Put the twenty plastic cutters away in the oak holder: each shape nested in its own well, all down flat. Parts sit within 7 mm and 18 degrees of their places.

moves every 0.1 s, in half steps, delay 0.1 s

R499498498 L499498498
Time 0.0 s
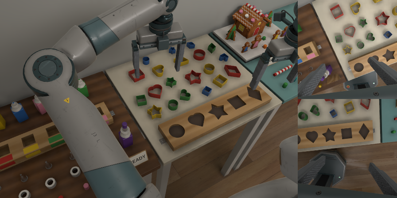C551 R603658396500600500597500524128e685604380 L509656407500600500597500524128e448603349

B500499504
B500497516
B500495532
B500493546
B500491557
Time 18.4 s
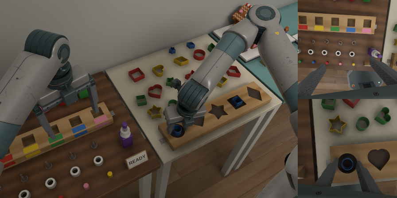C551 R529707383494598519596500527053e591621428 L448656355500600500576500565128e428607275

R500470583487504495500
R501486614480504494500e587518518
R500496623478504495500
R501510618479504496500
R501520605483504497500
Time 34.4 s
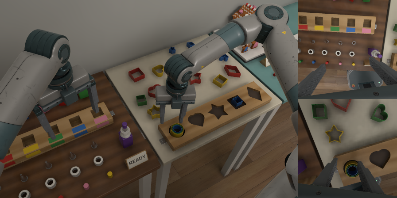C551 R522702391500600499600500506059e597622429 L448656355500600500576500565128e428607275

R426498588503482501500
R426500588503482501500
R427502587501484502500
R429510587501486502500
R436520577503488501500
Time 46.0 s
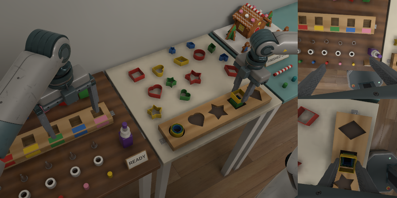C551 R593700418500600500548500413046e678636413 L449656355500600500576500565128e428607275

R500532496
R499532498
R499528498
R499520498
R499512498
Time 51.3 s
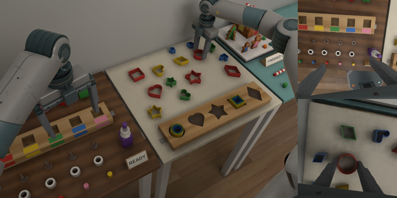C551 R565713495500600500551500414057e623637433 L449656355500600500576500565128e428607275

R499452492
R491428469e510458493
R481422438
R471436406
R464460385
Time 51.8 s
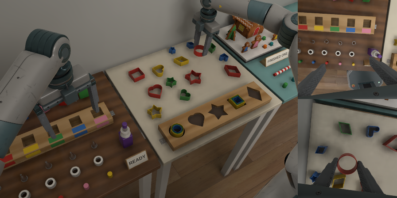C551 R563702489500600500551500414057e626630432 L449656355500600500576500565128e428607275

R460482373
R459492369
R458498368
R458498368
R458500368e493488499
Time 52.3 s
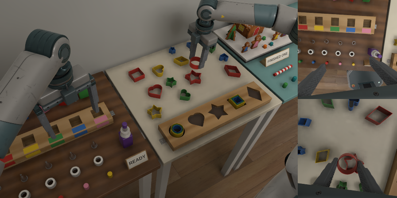C551 R554698462500600501551501414057e633626430 L449656355500600500576500565128e428607275

R458500368e480484500
R456500368e472484502
R456498368e464486503
R456498368e455484503
R458498368
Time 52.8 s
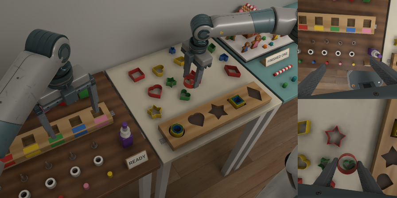C551 R545699433500600501551500414057e630623430 L449656355500600500576500565128e428607275

R458500368
R459500369
R459500369
R459498369e414478495
R460498371e408478491
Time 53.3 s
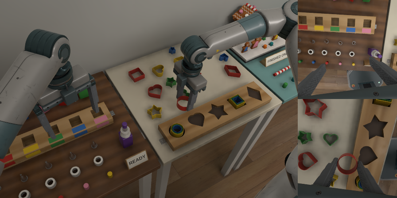C551 R536699404500600501551500414057e617619430 L449656355500600500576500565128e428607275

R462500381e409478488
R471502406
R479502435
R491502465
hold
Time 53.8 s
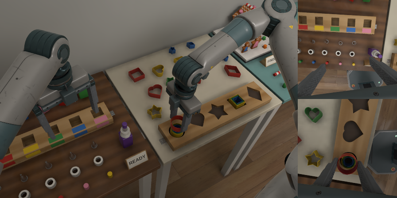C551 R529699383501600500551500414057e600614427 L448656355500600500576500565128e428607275

R500498496
hold
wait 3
R503500501
hold
R503500501
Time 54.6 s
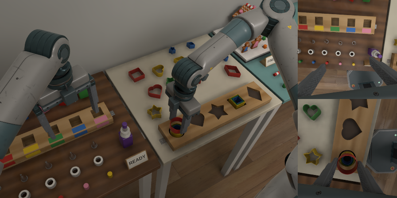C551 R529699382500600500551500414057e598614427 L448656355500600500576500565128e428607275

hold
hold
R502508499
R502516499
R504528498
R504532498
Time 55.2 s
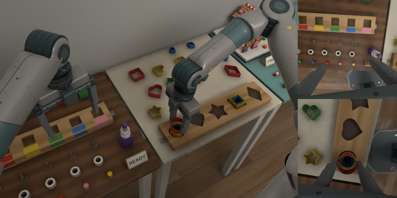C551 R529701382500600500551500414057e598615427 L448656355500600500576500565128e428607275

R502532499
R502528499
R502522499
R502514499
hold
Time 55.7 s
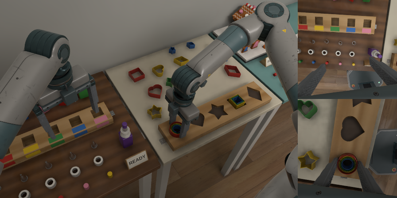C551 R529708382501600500551500414057e597620428 L448656355500600500576500565128e428607275

hold
hold
R501500497500500500509
hold
hold
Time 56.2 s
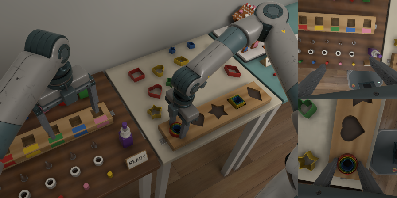C551 R529709382501600500551500414066e597620429 L448656355500600500576500565128e428607275

R502498499
R500488500
R501470502
R490460522e509478496
R473464556e510486498
R455476586e504500500
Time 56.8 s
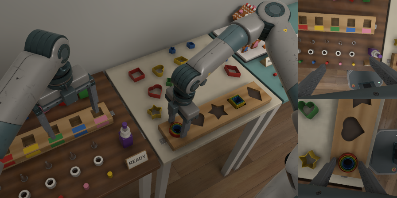C551 R528705383500600500551500414066e598618428 L448656355500600500576500565128e428607275

R449488602500498500500e499512503
R447494607e490516502
R447498607e481520502
R447498607503498501500e476516500
R447498607
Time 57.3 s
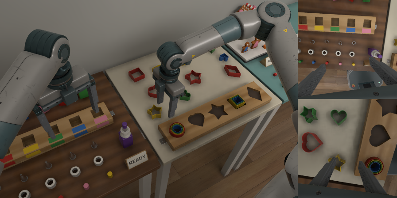C551 R517702405501600499552499414066e597619428 L448656355500600500576500565128e428607275

R445498608503498501500
R445500606
R445500608503498501500
R445498606
R445498608503498501500
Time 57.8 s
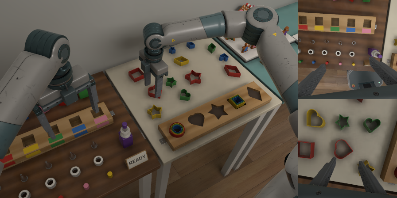C551 R505702429501600499553499415066e589624428 L448656355500600500576500565128e428607275

R445500606
R447506603503498503500
R449514597503498503500
R460522582
R472528554503498501500
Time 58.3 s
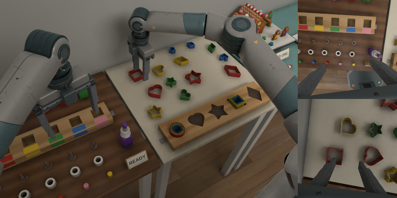C551 R493703452500600499554499416066e573630423 L448656355500600500576500565128e428607275

R486526528
R494516511
hold
hold
hold
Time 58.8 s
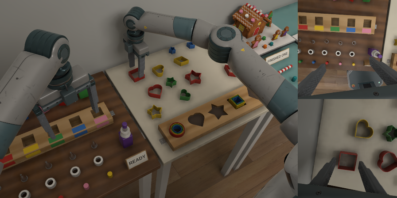C551 R489708460500600500555500416066e564635419 L448656355500600500576500565128e428607275

hold
hold
R503496497
hold
hold
R503498497
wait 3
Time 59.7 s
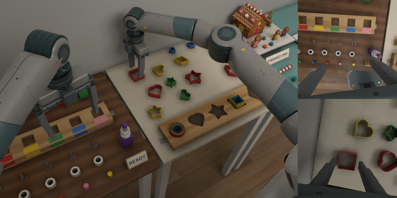C551 R489708460500600500555500416066e565635420 L448656355500600500576500565128e428607275

R504510498
R504524498
R504530498
R501526497
R501516497
R503508497500500500485
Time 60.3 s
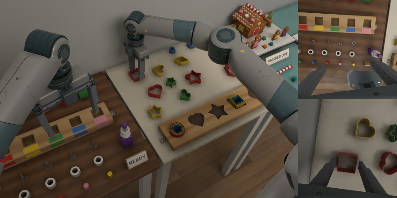C551 R489712460500600500555500416066e565638420 L448656355500600500576500565128e428607275

hold
R504498498
hold
hold
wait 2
R501478497
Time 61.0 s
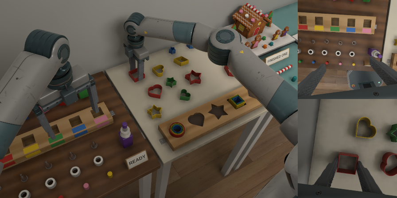C551 R489713460500600500555500416054e564638420 L448656355500600500576500565128e428607275

R507456497
R527430488
R554422478500502500500e568446524
R583436465e606446536
R607460456e623456539
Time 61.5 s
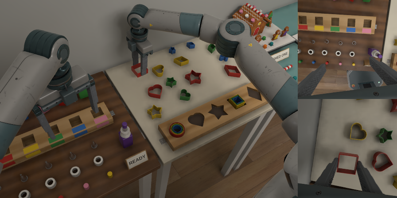C551 R494702458500600501554501416054e571632422 L448656355500600500576500565128e428607275

R618482451497502499500
R622492450
R621498448497504499500
R621500448
R623500447497504499500
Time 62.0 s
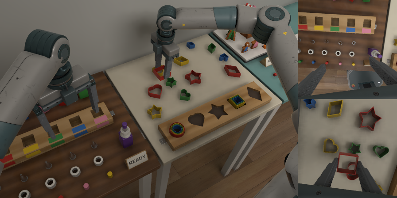C551 R519699447499600501553501415054e601624430 L448656355500600500576500565128e428607275

R622500450e619498501
R622500450e618500495
R622500450499502498500e616502490
R621500448499504498500e612506485
R621500448
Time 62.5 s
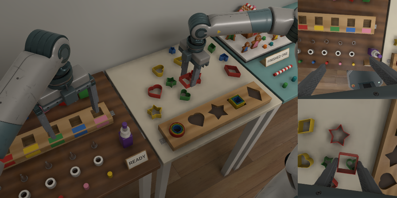C551 R546699437499600501551501414054e629623430 L449656355500600500576500565128e428607275

R621500448497504499500
R622500450
R620498450
R619500449499502498500
R618500449
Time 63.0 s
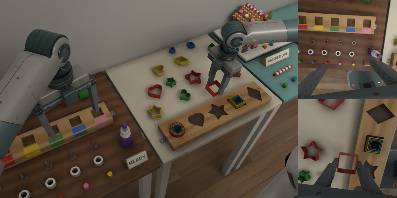C551 R572699426499600500550501413054e656627424 L449656355500600500576500565128e428607275

R610502453499502498500
R588502462
R560502473
R531502486
R512500492
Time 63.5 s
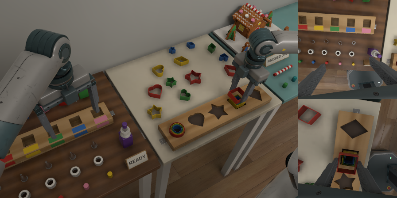C551 R592699418499600500549501413054e677635414 L449656355500600500576500565128e428607275

hold
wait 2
R501498497
hold
R501506497
R500514496
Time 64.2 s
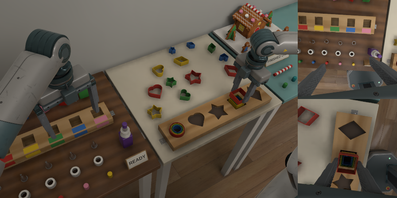C551 R593700418500600500549500413054e678636413 L449656355500600500576500565128e428607275

R500526496
R498532496e491500504
R499532498
R499526498500500500500
R501520497
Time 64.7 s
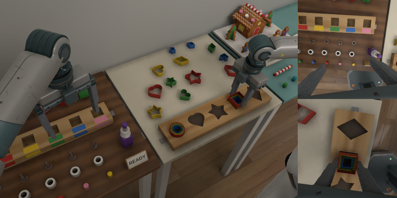C551 R593706418500600500549500413054e678637413 L449656355500600500576500565128e428607275

R501512497
hold
R499500498
hold
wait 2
R501498497500500500510
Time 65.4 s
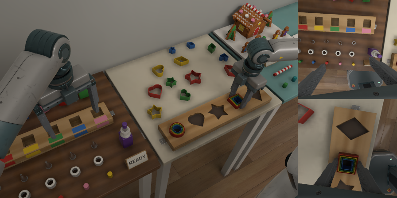C551 R593708418500600500549500413054e678637413 L449656355500600500576500565128e428607275

hold
hold
R499498498
R499494498
R500478500
R500462511
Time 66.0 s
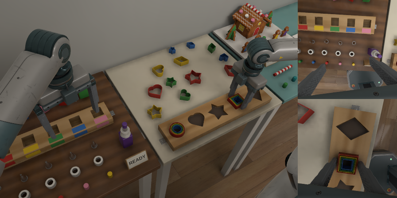C551 R593708418500600500549500413064e678637413 L449656355500600500576500565128e428607275

R502458549503500497500
R505466590504498494500
R508480619505496491500
R507490633507496490483e464484523
R508496635508496490500e457482526
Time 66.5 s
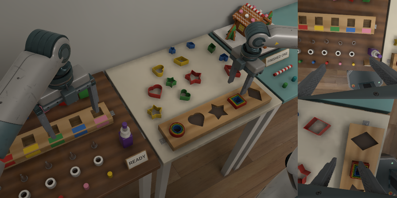C551 R594701434503600501550499413062e676635415 L449656355500600500576500565128e428607275

R508498635508494490500e449478527
R508498635508494488500
R509498636509494487500
R509496636510494489500
R509500636510496489500
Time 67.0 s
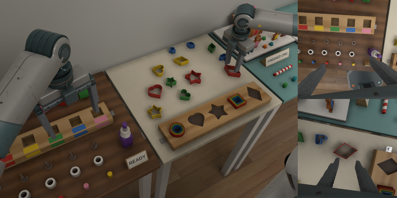C551 R595701464512599506553499415047e665631420 L449656355500600500576500565128e428607275

R508508630509496491500
R508516619509496491500
R506526587
R504528553
R502520523
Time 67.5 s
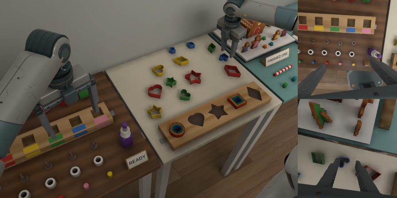C551 R597705490517598510555499417047e651631426 L449656356500600500576500565128e428607275

R501510508
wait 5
R498496496
hold
hold
R498510495500494500500
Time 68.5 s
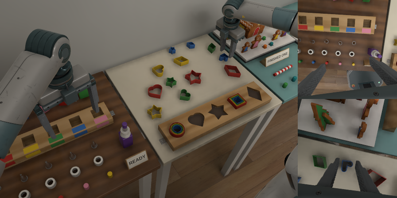C551 R597707492517598512555500417047e649632427 L449656355500600500576500565128e428607275

R498522495500490500500
R499528494
R500524496
R501514497
R499506498500500500485
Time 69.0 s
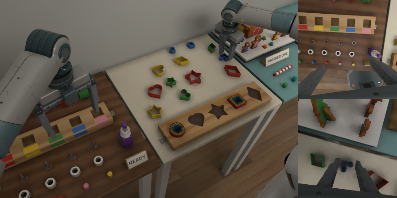C551 R596712491517598512559500419047e649634427 L449656355500600500576500565128e428607275

hold
hold
R501496497
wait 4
R498474496e494486501
R496450491502504499500e494478501
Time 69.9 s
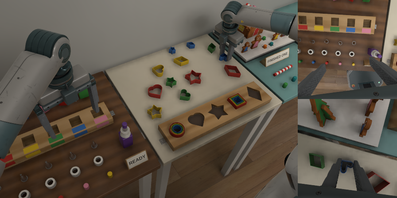C551 R596713491517598512559500419035e649634427 L449656355500600500576500565128e428607275

R482426464502520499500e493468499
R467420432500540500500e490464498
R451438401500562500500
R444462385498576501500
R442486381497582499500
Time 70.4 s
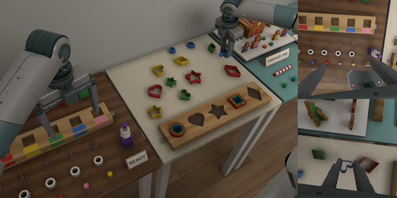C551 R592700482518598510541501409035e649628427 L449656355500600500576500565128e428607275

R444494385497584499500
R446498390498586501500
R448498394498586501500e474488505
R449498396498586501500
R450498398498586501500
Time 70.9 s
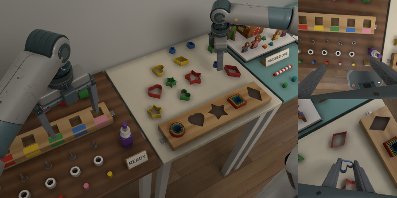C551 R580698457520598496479501402035e645626427 L449656355500600500576500565128e428607275

R450498399498586501500
R449498402498586501500
R451498401498586501500
R450498399498586501500e496490500
R449498396500586500500
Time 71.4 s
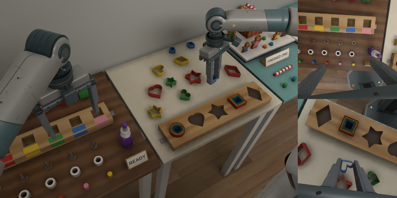C551 R569698436513598485423500436035e643624428 L449656355500600500576500565128e428607275

R448498394500586500500
R444498389501584502500
R441500384499584503500e478482501
R440506380499580503500e466478502
R441512384498572501500e454478505
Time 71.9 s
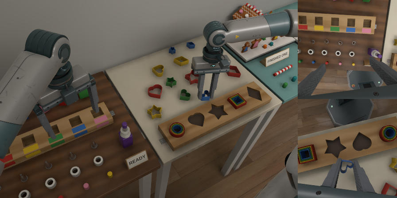C551 R557698412501598481400500496035e640621428 L449656355500600500576500565128e428607275

R455520409498550501500e455490507
R471526441498528501500e464500507
R487522471498512501500
hold
hold
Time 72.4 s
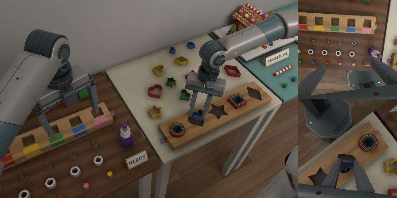C551 R548703394494598481405500531035e632618429 L448656355500600500576500565128e428607275

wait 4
R502498499
hold
hold
R502506499501494502500
R502514499501490502500
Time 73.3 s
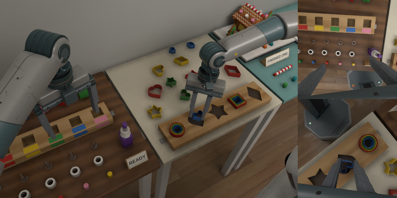C551 R548703394494598481405500531035e632618429 L449656355500600500576500565128e428607275

R501520497
R501520497500496500500
R501516497
R501510497
hold
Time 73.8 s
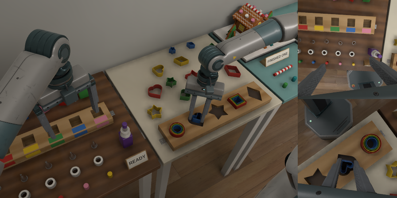C551 R548707394494598480404500527035e632621429 L449656355500600500576500565128e428607275

hold
hold
R502500499500500500520
hold
hold
R499498498
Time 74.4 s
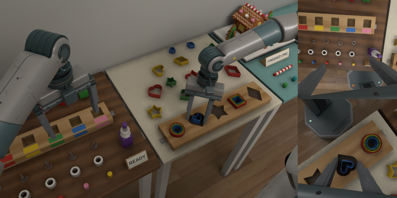C551 R548708394494598480404500527055e632621429 L449656355500600500576500565128e428607275

R500488500
R500470500
R495460524504498498500
R487464565510494498500
R482476600517492494500e478482499
R479490619522490495500e471484500
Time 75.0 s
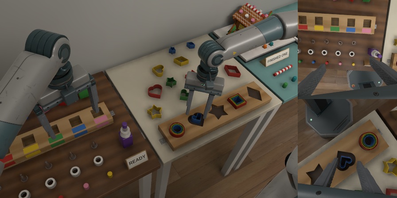C551 R547703399495598482403500525055e632619429 L449656355500600500576500565128e428607275

R478502622524488494500
R478514617524488496500
R484526595520492495500
R490532561
R496528530506498499500
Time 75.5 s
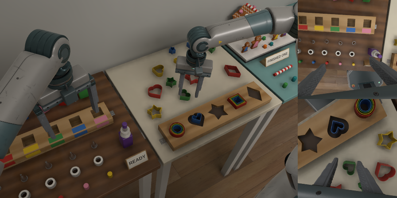C551 R542704424500600497402500518055e626618429 L448656355500600500576500565128e428607275

R499516512
hold
hold
hold
R500512496
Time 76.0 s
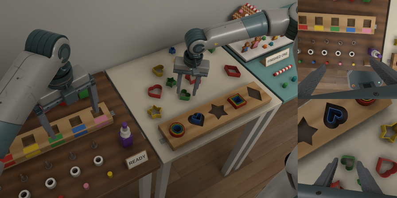C551 R542708429500600500401500517055e624620430 L449656355500600500576500565128e428607275

R500524496
R500528496
R501524497
R501516497
R501510497500500500485
